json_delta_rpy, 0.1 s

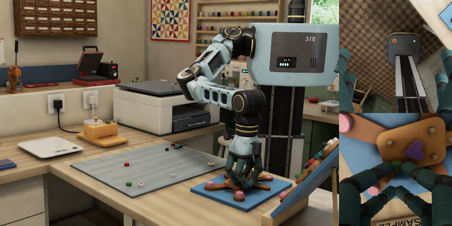R 542 -240 49, 0 0 -100, -56 83 0, 10, tips 18 -11 130, 19 15 131, -19 6 130, -19 -6 130. L 396 113 349, 0 0 -100, 0 -100 0, 112, tips 19 66 131, 19 -66 131, -19 -66 131, -19 66 131. Base. Camera 1587 -415 455, -98 -3 -21, -3 100 2

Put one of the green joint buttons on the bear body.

{"right": {"grip": 0.00, "thumb": {"thumb_x": 0.0, "thumb_y": -2.6, "thumb_z": 0.8}, "index": {"index_x": 0.0, "index_y": 4.4, "index_z": 1.6}, "middle": {"middle_x": 0.0, "middle_y": 3.1, "middle_z": 1.5}, "ring": {"ring_x": 0.0, "ring_y": -3.3, "ring_z": 1.7}}}
